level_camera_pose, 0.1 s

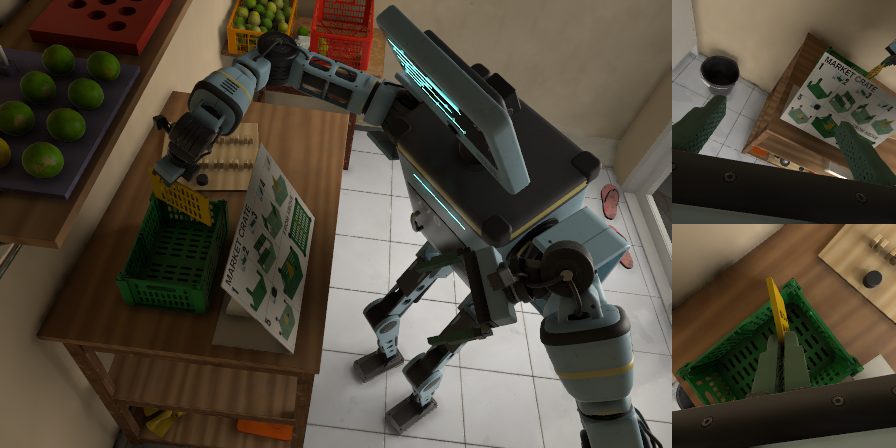R -299 907 848, -38 90 22, 50 0 87, 4. L 219 701 427, -79 61 4, -11 -20 97, 110. Base. Camera 1145, 8 77 63, 100 -10 0
R425727462462590522550500587004 L555675357421561504489480597110 B500500500

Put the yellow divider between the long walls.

R424728456459590516536500593000
